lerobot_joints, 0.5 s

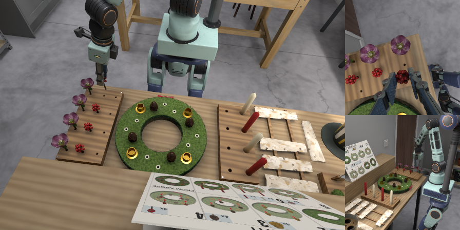R joints 18 16 -22 126 -7 31 56, 325 -289 122, 1 -21 -98, -100 0 -1, 29. Torso joints 426. Base. Camera 853 7 716, -56 0 -83, -11 99 7
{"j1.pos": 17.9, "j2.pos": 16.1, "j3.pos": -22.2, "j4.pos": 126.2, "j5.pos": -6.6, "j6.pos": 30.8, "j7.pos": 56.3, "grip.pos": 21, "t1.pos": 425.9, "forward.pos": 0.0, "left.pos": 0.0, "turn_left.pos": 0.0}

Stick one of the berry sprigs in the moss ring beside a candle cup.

{"j1.pos": 1.4, "j2.pos": 6.4, "j3.pos": -20.2, "j4.pos": 132.3, "j5.pos": -14.4, "j6.pos": 38.1, "j7.pos": 78.7, "grip.pos": 17, "t1.pos": 425.9, "forward.pos": 0.0, "left.pos": 0.0, "turn_left.pos": 0.0}
